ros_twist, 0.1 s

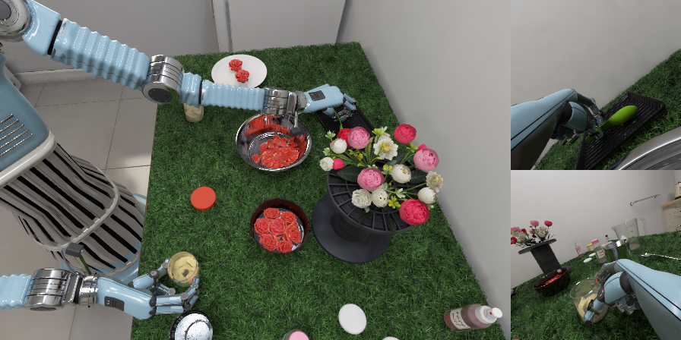R 555 76 34, -7 86 -50, 100 8 0, 63, tips 16 51 128, 26 131 128, 7 129 128, -10 65 58, -22 63 51. L 591 718 30, 17 31 -93, -53 -77 -35, 0, tips 15 -77 127, 26 -93 127, 7 -94 127, -10 -65 57, -22 -63 51. Camera 793 73 701, -35 41 -84, 77 63 -2

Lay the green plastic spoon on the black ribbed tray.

right_twist: {linear: {x: 0.000, y: 0.000, z: 0.000}, angular: {x: 0.00, y: 0.00, z: 0.00}}
right_gripper: {position: 0.084}
right_thumb: {thumb_x: 0.000, thumb_y: -0.075, thumb_z: -0.005}
right_index: {index_x: 0.001, index_y: 0.060, index_z: 0.000}
right_middle: {middle_x: 0.000, middle_y: 0.055, middle_z: 0.000}
right_ring: {ring_x: 0.002, ring_y: 0.003, ring_z: 0.025}
right_little: {little_x: -0.005, little_y: -0.006, little_z: 0.043}
left_twist: {linear: {x: 0.000, y: 0.000, z: 0.000}, angular: {x: 0.00, y: 0.00, z: 0.00}}
left_gripper: {position: 0.020}
left_thumb: {thumb_x: -0.002, thumb_y: 0.071, thumb_z: 0.006}
left_index: {index_x: 0.000, index_y: -0.094, index_z: 0.000}
left_middle: {middle_x: 0.001, middle_y: -0.091, middle_z: 0.000}
left_ring: {ring_x: 0.001, ring_y: 0.021, ring_z: 0.026}
left_little: {little_x: -0.004, little_y: 0.004, little_z: 0.040}
